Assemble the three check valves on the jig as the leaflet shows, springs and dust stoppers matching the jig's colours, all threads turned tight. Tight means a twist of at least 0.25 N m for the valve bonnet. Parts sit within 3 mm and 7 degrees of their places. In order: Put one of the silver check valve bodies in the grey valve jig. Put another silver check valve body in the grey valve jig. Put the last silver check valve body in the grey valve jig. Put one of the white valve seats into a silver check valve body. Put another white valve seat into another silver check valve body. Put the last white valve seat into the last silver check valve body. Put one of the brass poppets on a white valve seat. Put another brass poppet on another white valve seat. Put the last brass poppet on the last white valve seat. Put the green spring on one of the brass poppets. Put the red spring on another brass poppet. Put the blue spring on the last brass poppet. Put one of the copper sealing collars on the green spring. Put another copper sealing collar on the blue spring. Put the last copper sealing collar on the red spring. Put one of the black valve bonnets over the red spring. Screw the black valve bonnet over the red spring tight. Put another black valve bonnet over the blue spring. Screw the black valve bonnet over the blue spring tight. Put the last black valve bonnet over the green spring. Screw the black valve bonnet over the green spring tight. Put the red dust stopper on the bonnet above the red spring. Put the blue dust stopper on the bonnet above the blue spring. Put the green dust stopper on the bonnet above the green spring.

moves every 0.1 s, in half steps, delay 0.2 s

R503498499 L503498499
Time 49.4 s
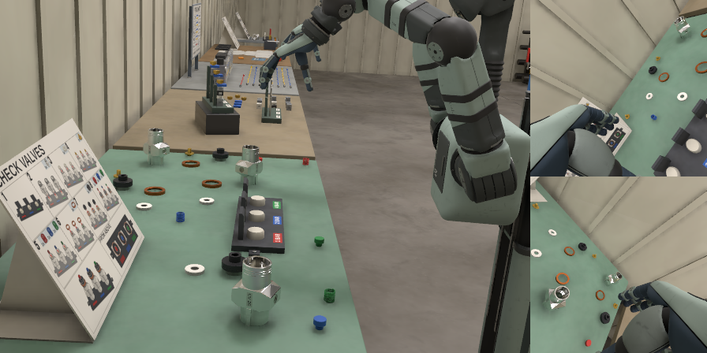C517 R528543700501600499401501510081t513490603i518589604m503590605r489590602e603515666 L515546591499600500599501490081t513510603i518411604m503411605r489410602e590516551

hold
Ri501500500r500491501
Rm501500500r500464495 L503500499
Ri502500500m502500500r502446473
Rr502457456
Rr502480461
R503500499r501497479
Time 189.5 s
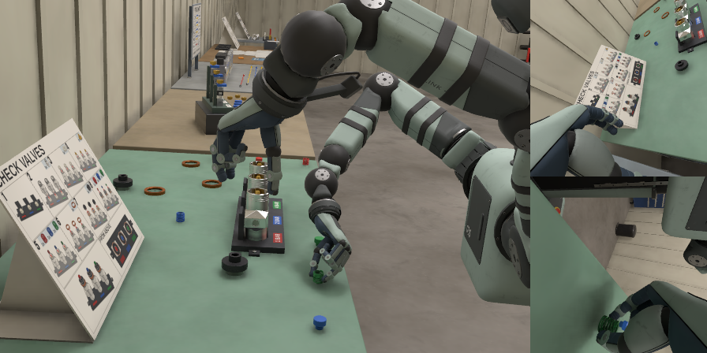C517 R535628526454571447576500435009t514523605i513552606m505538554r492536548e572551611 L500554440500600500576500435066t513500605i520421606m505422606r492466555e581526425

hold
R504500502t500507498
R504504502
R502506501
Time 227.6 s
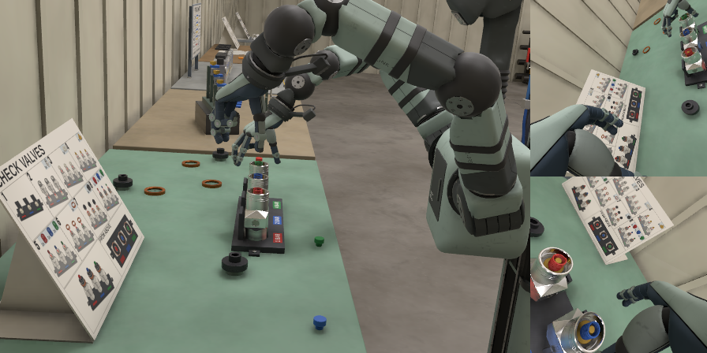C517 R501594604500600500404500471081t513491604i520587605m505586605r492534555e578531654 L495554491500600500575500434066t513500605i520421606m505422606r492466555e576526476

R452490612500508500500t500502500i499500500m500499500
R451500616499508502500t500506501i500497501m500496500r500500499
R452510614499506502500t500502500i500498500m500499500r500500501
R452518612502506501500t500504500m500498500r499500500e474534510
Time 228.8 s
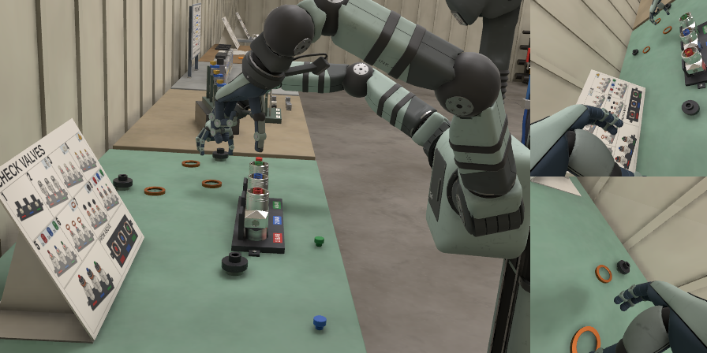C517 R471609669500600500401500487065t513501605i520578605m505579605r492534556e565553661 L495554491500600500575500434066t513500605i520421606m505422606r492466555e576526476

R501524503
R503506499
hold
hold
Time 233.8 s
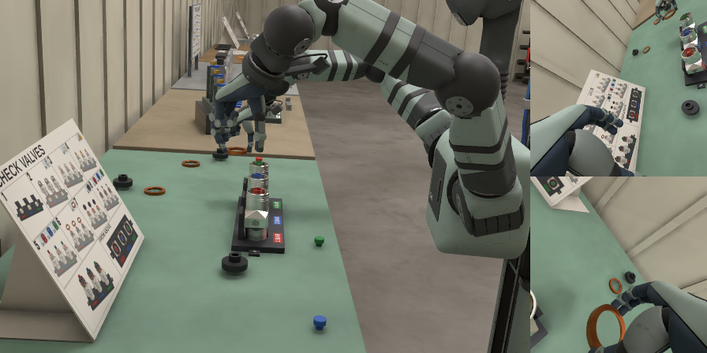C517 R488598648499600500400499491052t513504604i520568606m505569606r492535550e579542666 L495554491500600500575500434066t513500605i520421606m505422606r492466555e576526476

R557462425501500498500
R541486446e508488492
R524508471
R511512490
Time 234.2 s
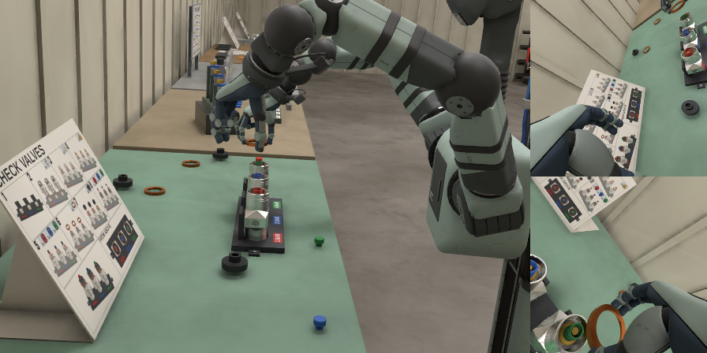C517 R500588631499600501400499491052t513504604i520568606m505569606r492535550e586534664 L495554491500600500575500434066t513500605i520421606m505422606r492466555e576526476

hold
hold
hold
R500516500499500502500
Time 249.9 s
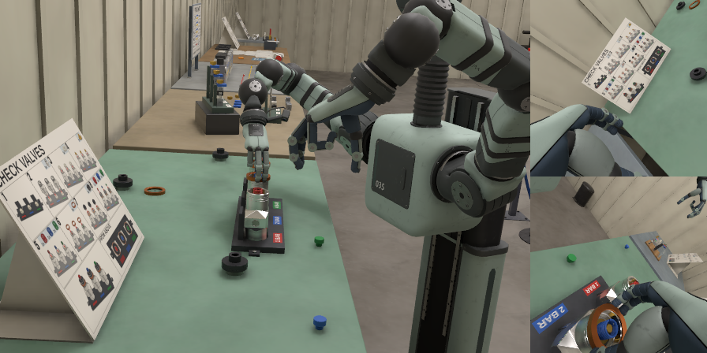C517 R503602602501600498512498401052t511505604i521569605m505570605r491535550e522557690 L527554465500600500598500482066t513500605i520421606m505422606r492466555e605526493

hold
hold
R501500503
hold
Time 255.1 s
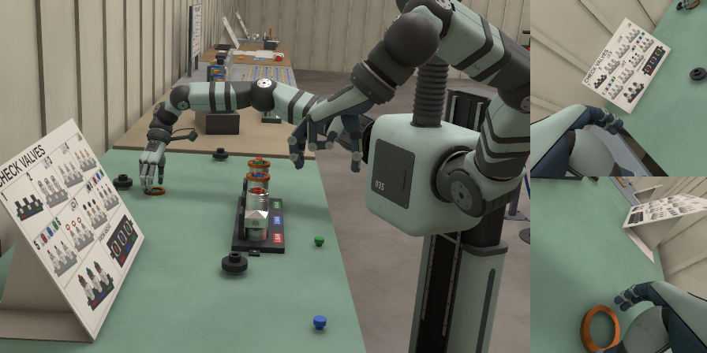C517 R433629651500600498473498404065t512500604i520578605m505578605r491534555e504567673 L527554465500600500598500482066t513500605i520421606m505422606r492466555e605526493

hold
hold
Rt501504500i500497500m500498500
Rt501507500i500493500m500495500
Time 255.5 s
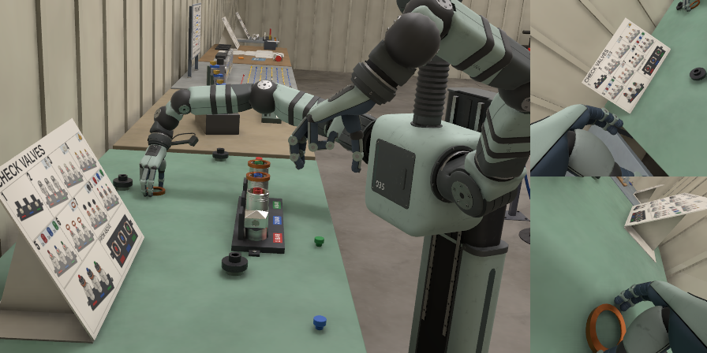C517 R433631651499600498473497404066t512499604i520578605m505578605r491534555e505568673 L527554465500600500598500482066t513500605i520421606m505422606r492466555e605526493

Rm500495500
Rt501508500i500494500m500495500
Ri500494500m500495500
Rt500508500i500494500m500495500
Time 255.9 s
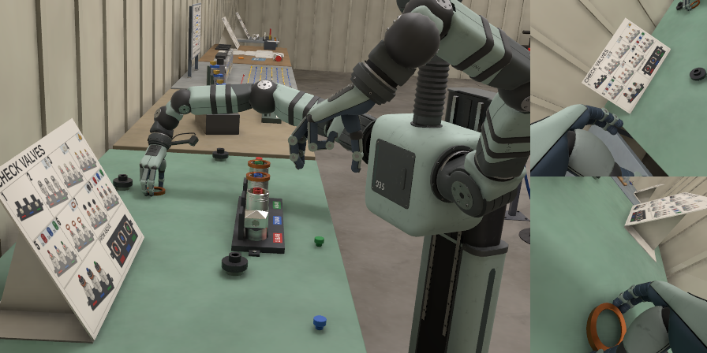C517 R433631651499600498473498404058t512502604i520572605m505574605r491534555e505568673 L527554465500600500598500482066t513500605i520421606m505422606r492466555e605526493

Rt500502500i500500501m500495500
Ri500501500m500495500
Rt500504501i500499500m500499500
Rt500509501i500496500m500498500r500500499
Rr500500498
hold
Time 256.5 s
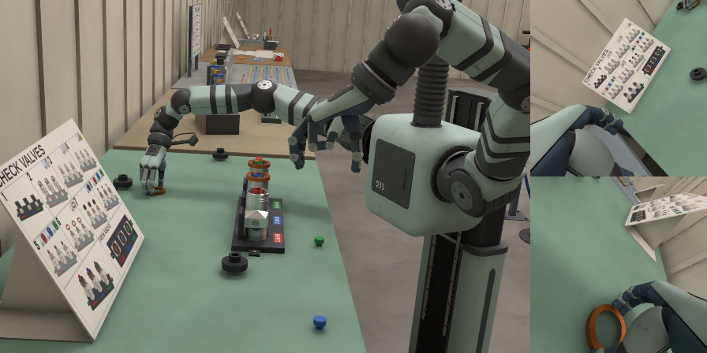C517 R433631651499600498473498404054t512503604i520569605m505569605r491534555e504568673 L527554465500600500598500482066t513500605i520421606m505422606r492466555e605526493

Rt501509500r500500498
Rr500500498
Rr500500498
R502502501
R502494501r500501498
R503482497
R512456488
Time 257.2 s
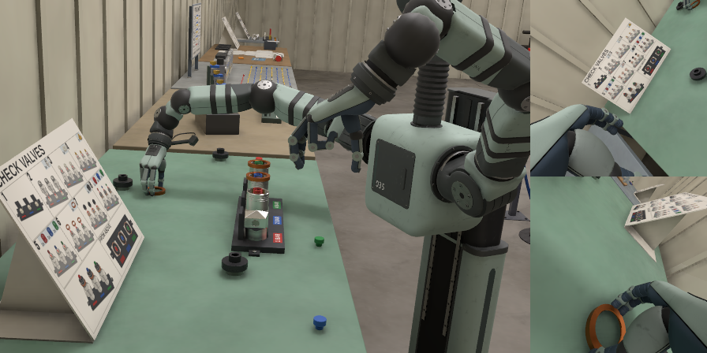C517 R433631651499600498473498404052t512504604i520568606m505569605r491534551e504568673 L527554465500600500598500482066t513500605i520421606m505422606r492466555e605526493

R525434478e514468508
R545428457
R563432436
R572440427503500499500
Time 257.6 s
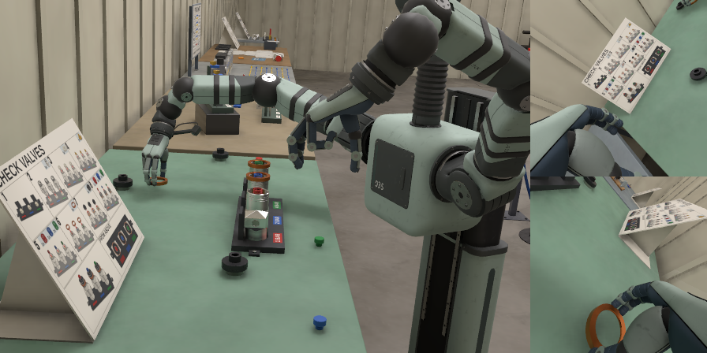C517 R436621648499600497473497404052t513504604i520569606m505569606r491535550e507563675 L527554465500600500598500482066t513500605i520421606m505422606r492466555e605526493

R574448421
R575454419
R575456419
R578458418
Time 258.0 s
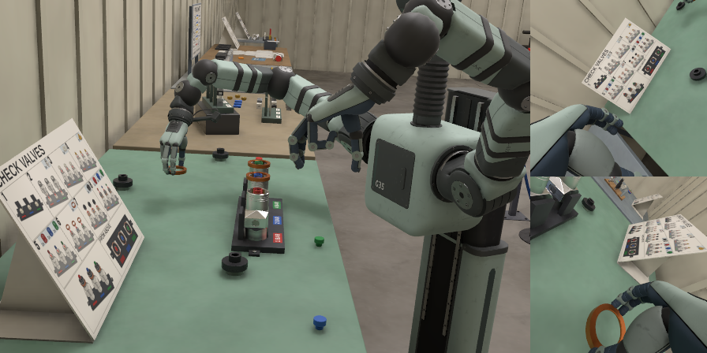C517 R451608631499600499472498404052t513504604i520569606m505569606r491535550e515559684 L527554465500600500598500482066t513500605i520421606m505422606r492466555e605526493

R578460418
R578462418e497486488
R576464418500500500500
R576466418
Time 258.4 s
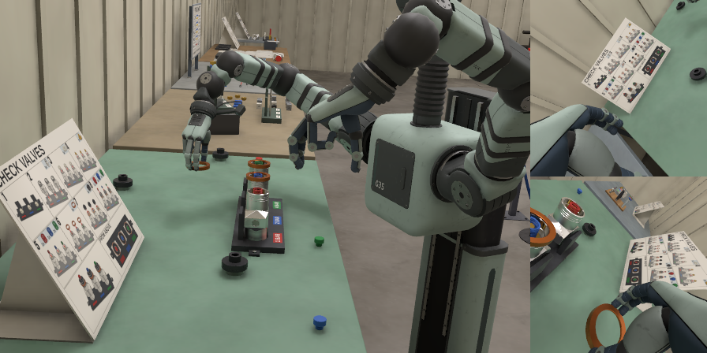C517 R467600613499600499473498404052t513505604i520569606m505569606r491535550e518557686 L527554465500600500598500482066t513500605i520421606m505422606r492466555e605526493

R578464417
R578466417
R578470418501500498500
R578476418e488458444
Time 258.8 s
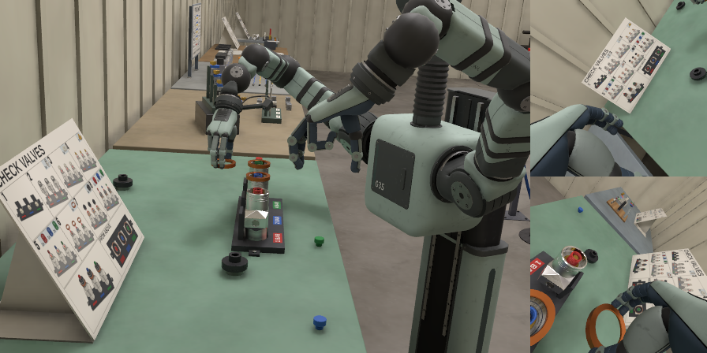C517 R484592594499600499473499404052t513505604i520569606m505569606r491535550e517551681 L527554465500600500598500482066t513500605i520421606m505422606r492466555e605526493

R573484423e488464442
R553500445
R531512470
R513510490
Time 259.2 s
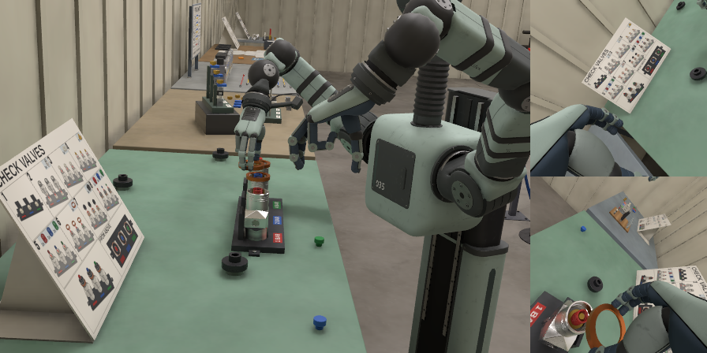C517 R500588577500600500473500404052t513505604i520569606m505569606r491535550e515542670 L527554465500600500598500482066t513500605i520421606m505422606r492466555e605526493

hold
R501500503
hold
hold
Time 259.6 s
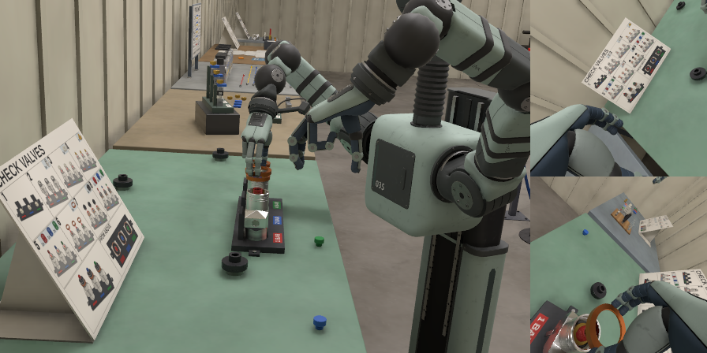C517 R502590574500600500473500404052t513505604i520569606m505569606r491535550e514540666 L527554465500600500598500482066t513500605i520421606m505422606r492466555e605526493

hold
hold
R500498504
hold
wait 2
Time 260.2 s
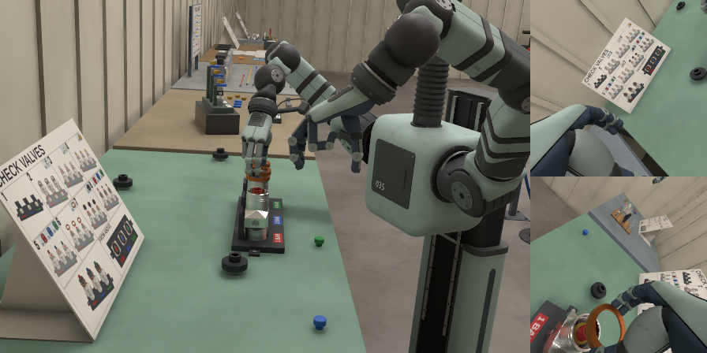C517 R502590575500600499473500404052t513505604i520569606m505569606r491535550e514540667 L527554465500600500598500482066t513500605i520421606m505422606r492466555e605526493

R503510499
R505524498499500502500
R504534500
R504538500497500501500
R503532499
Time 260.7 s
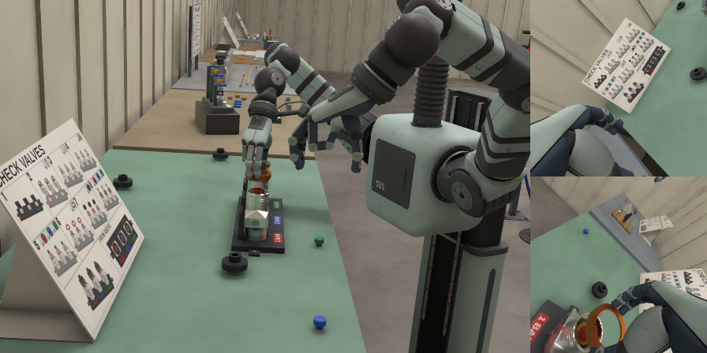C517 R502593574500600499473499404052t513505604i520569606m505569606r491535550e514541666 L527554465500600500598500482066t513500605i520421606m505422606r492466555e605526493

R502524501
R501516503
R501514503
hold
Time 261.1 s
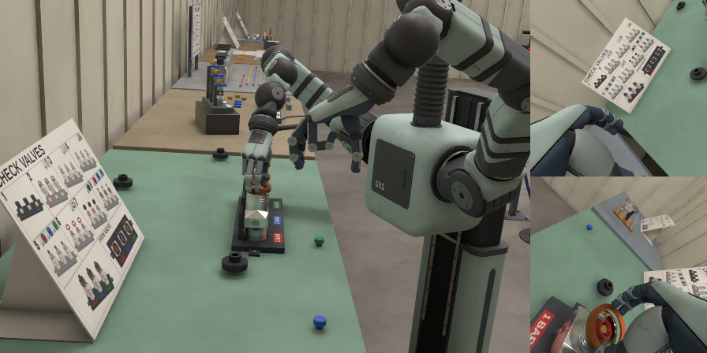C517 R503600574499600498473498404052t513505604i520569606m505569606r491535550e512544666 L527554465500600500598500482066t513500605i520421606m505422606r492466555e605526493

R502502501
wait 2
Rt500505500
Rt500502500i500499500m500499500
Rt500499500i500501500m500501500
hold
Rt500499500i500501500m500501500
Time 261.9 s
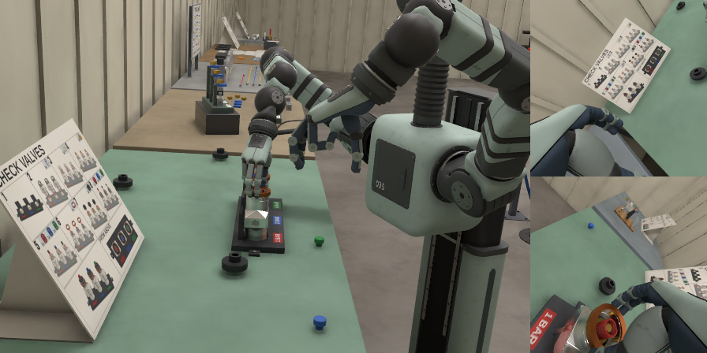C517 R503602574499600498473498404054t512503604i520569606m505570606r491535550e511545666 L527554465500600500598500482066t513500605i520421606m505422606r492466555e605526493

Rt500499500i500502500m500502500
Rt500497500i500503500m500503500
Rt500496500i500507500m500507500r500499502
Rt500497500r500499504
Rt500499500r500499504
R501496503t500502500r500500503
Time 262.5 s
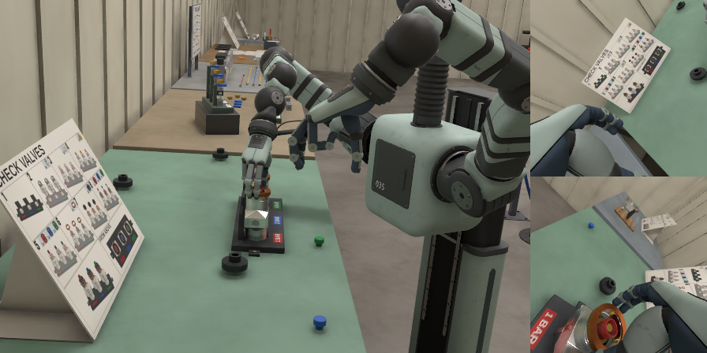C517 R503602574499600498473498404063t512500604i520575606m505575606r491534551e511545666 L527554465500600500598500482066t513500605i520421606m505422606r492466555e605526493

R501484503t500502500r500500502
R502472501
R504466502
R504466502
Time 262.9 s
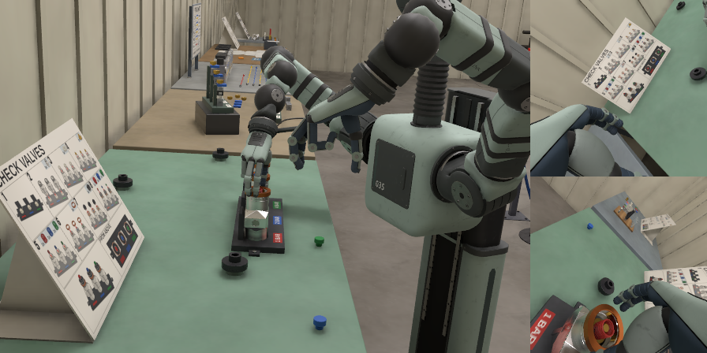C517 R503600574499600498472498404064t512501604i520577606m505578606r491534555e512544667 L527554465500600500598500482066t513500605i520421606m505422606r492466555e605526493

R502478501
hold
hold
hold
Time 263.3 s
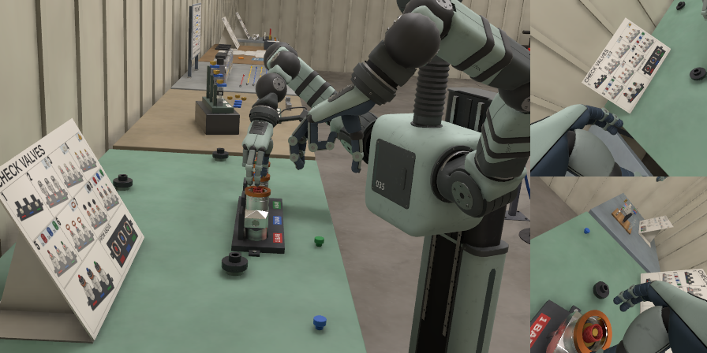C517 R503594574499600498473498404064t512501604i520577606m505578606r491534555e513542667 L527554465500600500598500482066t513500605i520421606m505422606r492466555e605526493

Ri499501500
Rt500497500i499504500m500502500r500499505
Rt500493500i498508500m499506500r500500521
Rt500490499i498509499m499510500r499522542
Rt500492499i498507499m498510500r498552541
Ri499504499r499552525
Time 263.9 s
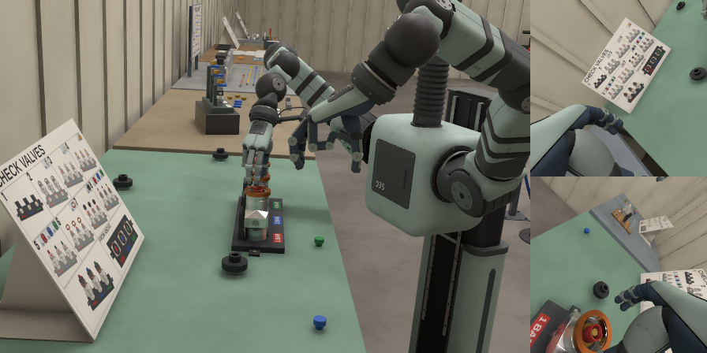C517 R503594574499600498473498404070t512498604i519582606m505580606r491532562e513542667 L527554465500600500598500482066t513500605i520421606m505422606r492466555e605526493

Rr500532506
Rr500514498
Rr500507498
R500494496t500503501i500497501m500497500r500500499
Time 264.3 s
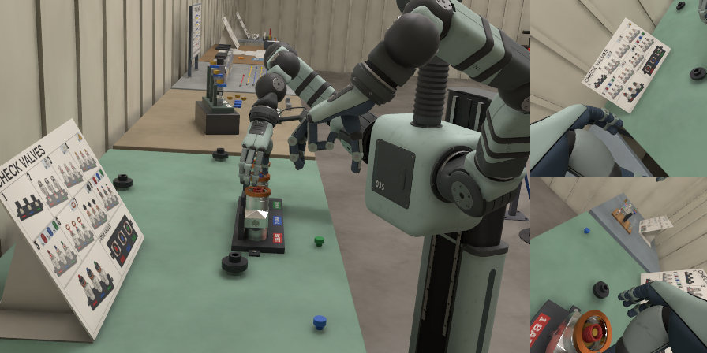C517 R503594574499600498473498404081t512490603i518589604m503590606r490583604e513542667 L527554465500600500598500482066t513500605i520421606m505422606r492466555e605526493

R496488481t500506502i500494501m500493500r500494500
R489480456t500509501i500491501m500490500r500490500
R481478428i500495500m500500499r500497500e486480424
R475488408t500504501i500503499m500502500r500498500e481486404
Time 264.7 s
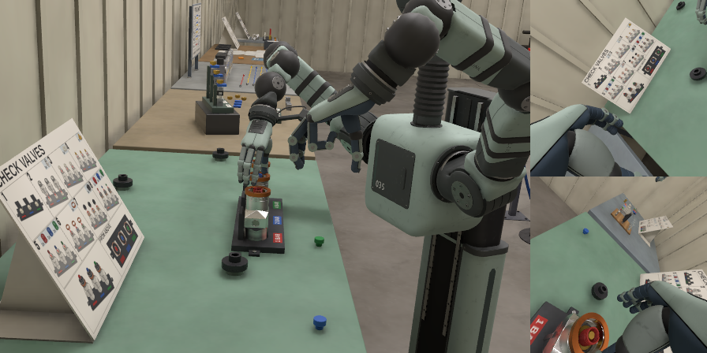C517 R502593572499600498473498404081t512492604i517584606m503587606r490585602e513540665 L527554465500600500598500482066t513500605i520421606m505422606r492466555e605526493

R472510400502500501500t500498500i500509498m500499500r500499500e481496395
R474534405t500501500i500506498m500495500r500496500
R477560418t500501499i500500498
R482578437t500502499i500494499m500495500
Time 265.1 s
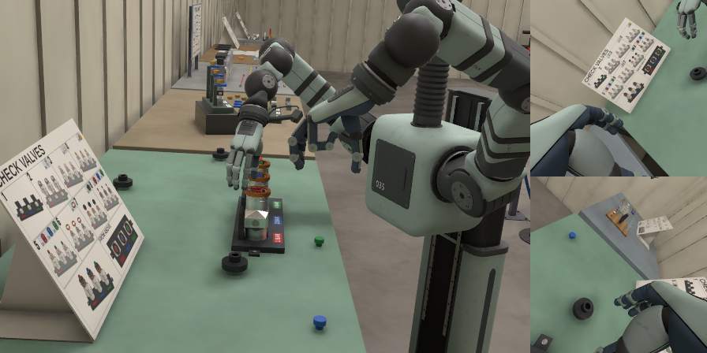C517 R497591553500600499473499404071t512498605i517579607m503584605r490580602e510537645 L527554465500600500598500482066t513500605i520421606m505422606r492466555e605526493

R487590459500500500500t500502499i500498499
R494582480t500501500m500499500
R497560492t500506501i500497501m500498500
R500534500t500501500i500498500m500499500
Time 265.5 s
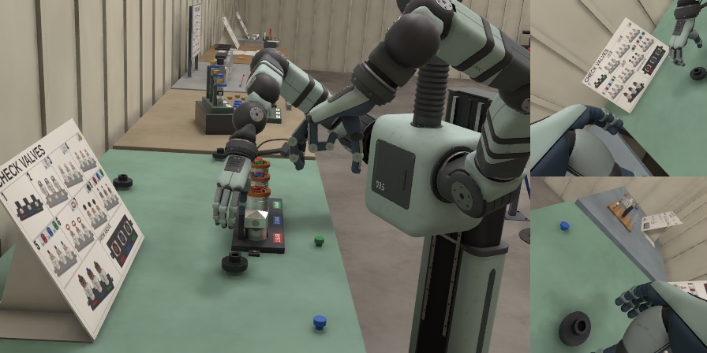C517 R492608538500600500473500404065t513500604i517578605m503578605r490577602e505544629 L527554465500600500598500482066t513500605i520421606m505422606r492466555e605526493

hold
hold
hold
hold
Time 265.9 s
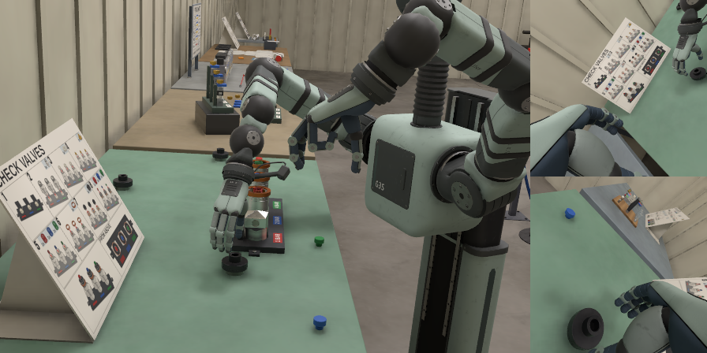C517 R492617536500600500473500404061t513503605i517576605m503577605r490577602e503548627 L527554465500600500598500482066t513500605i520421606m505422606r492466555e605526493

R504510502
R509522500
R512536497
R511544496e488530488
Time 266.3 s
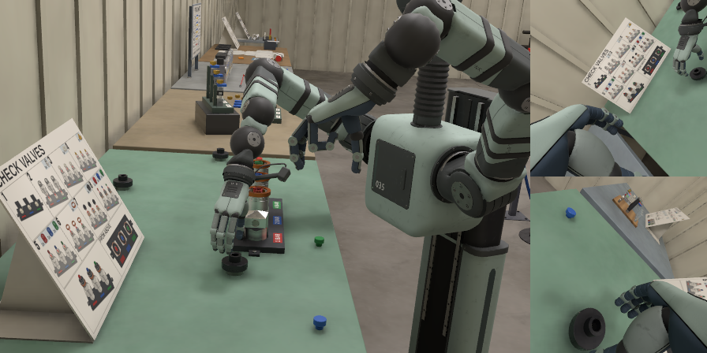C517 R492618536500600500473500404062t513502604i517576605m503577605r490577602e503548627 L527554465500600500598500482066t513500605i520421606m505422606r492466555e605526493

R507538499
R503526503
hold
R501502503
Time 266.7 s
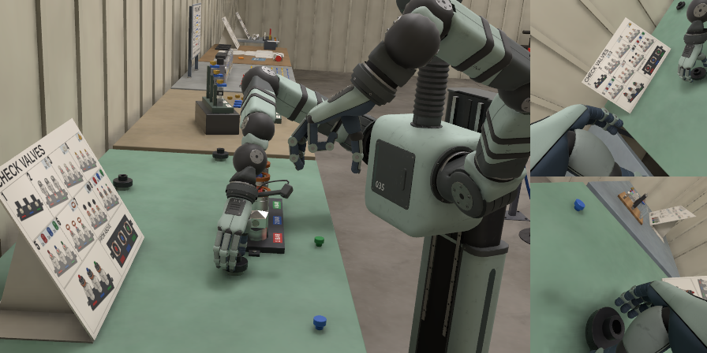C517 R494626535500600500473500404062t513502604i517576605m503577605r490577602e501553624 L527554465500600500598500482066t513500605i520421606m505422606r492466555e605526493

L503498503
Rt500504500i500496500m500497500r500497500
Rt500506500i500494500m500495500r500496500
Rm500495500r500496500
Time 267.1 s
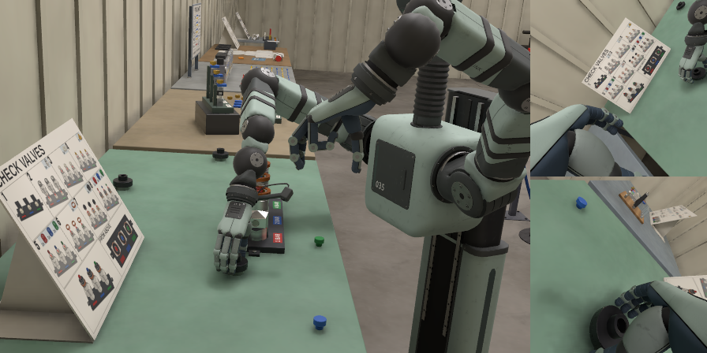C517 R494628535500600500473500404062t513502604i517576605m503576605r490577602e501554624 L527554465500600500598500482066t513500605i520421606m505422606r492466555e605526493

Rt500505500i500494500m500495500r500495500
Rt500505500i500495500m500495500r500495500
Rt500501500i500495500m500495500r500495500
Rt500499500i501500500m500495500r500495500
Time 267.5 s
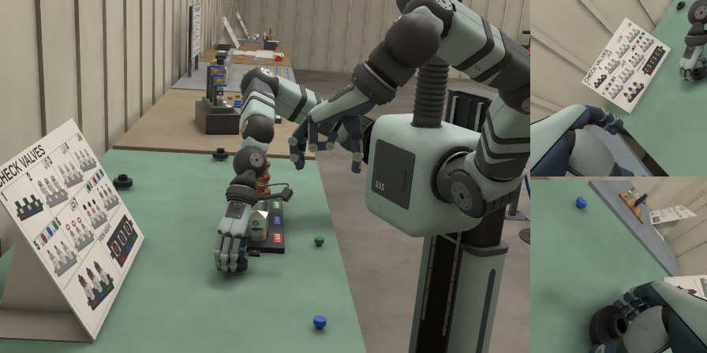C517 R494628535500600500473500404049t513508604i517569605m503570605r490572602e501554624 L527554465500600500598500482066t513500605i520421606m505422606r492466555e605526493

Rt500504500i500498500m500499500r500494500
Rt500510500i500497500
Rt501515499i500494500m500499499
Rt501513499m500497499
